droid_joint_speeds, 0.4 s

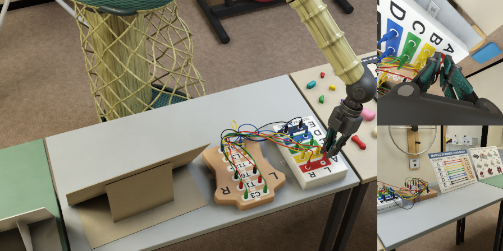R joints 104 -6 -15 58 -3 -54 114, 929 -326 98, -12 -33 -94, 93 -36 1, 11. Torso joints 768. Camera 1133 -1498 1464, -35 57 -74, 86 50 -2

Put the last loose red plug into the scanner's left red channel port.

[-0.04, 0.00, -0.01, -0.03, 0.00, -0.01, 0.01, 1.00, 0.000]
